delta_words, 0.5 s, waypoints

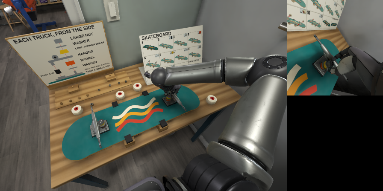R 133 511 411, -1 100 0, 83 1 56, 14, tips 13 20 104, 13 56 105, 5 38 54, -9 35 48. Base. Head -25 52. Camera 636, 0 79 62, 100 0 0

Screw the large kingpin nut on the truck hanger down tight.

R left 2 up 1 near 1 ccw 65 open 2t499499500i500502500m500499507r501499507 B500500500
